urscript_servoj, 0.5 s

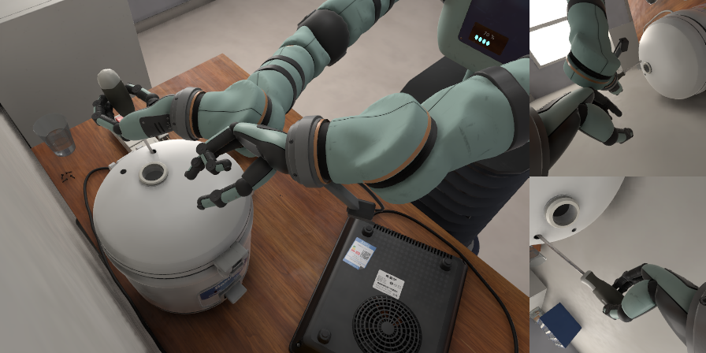R joints 84 13 -23 41 -7 -104 10, 712 -267 390, -4 -100 -7, 99 -3 -15, 23, tips 12 21 104, 20 57 105, 5 57 105. L joints 127 24 -138 48 37 37 18, 723 -46 427, 85 -25 -47, 28 96 0, 15, tips 13 -20 104, 13 -59 105, 5 -37 62. Torso joints 242. Camera 834 185 778, -39 -45 -80, -76 65 1
servoj([1.4633, 0.2268, -0.4068, 0.7117, -0.1225, -1.8237, 0.1832]) # right
rq_move(181) # right
set_thumb([0.012, 0.021, 0.104]) # right
set_index([0.020, 0.057, 0.105]) # right
set_middle([0.005, 0.057, 0.105]) # right
servoj([2.2222, 0.4140, -2.4026, 0.8311, 0.6523, 0.6473, 0.3104]) # left
rq_move(206) # left
set_thumb([0.013, -0.020, 0.104]) # left
set_index([0.013, -0.059, 0.105]) # left
set_middle([0.005, -0.037, 0.062]) # left
set_torso([0.242])

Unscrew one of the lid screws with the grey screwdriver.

servoj([1.4544, 0.2284, -0.4045, 0.7280, -0.1214, -1.8297, 0.1822]) # right
rq_move(228) # right
set_thumb([0.015, 0.036, 0.100]) # right
set_index([0.019, 0.048, 0.102]) # right
set_middle([0.005, 0.050, 0.103]) # right
servoj([2.2203, 0.4117, -2.4038, 0.8263, 0.6511, 0.6498, 0.3119]) # left
rq_move(207) # left
set_index([0.012, -0.059, 0.105]) # left
set_middle([0.005, -0.037, 0.063]) # left
